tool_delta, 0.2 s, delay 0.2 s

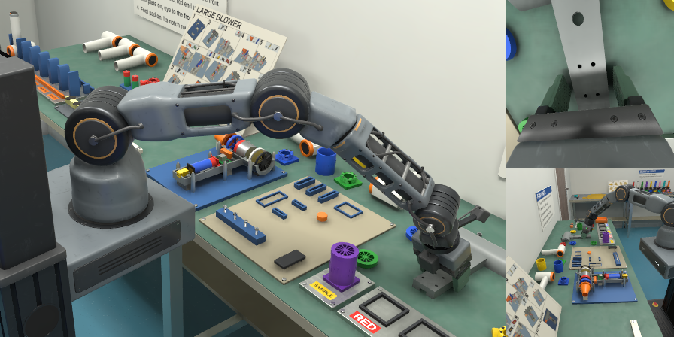R 407 772 1023, 31 91 27, 64 1 -77, 68. Base. Camera 787, 2 48 88, 100 -4 0

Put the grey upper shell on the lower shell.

R500500500500500500493
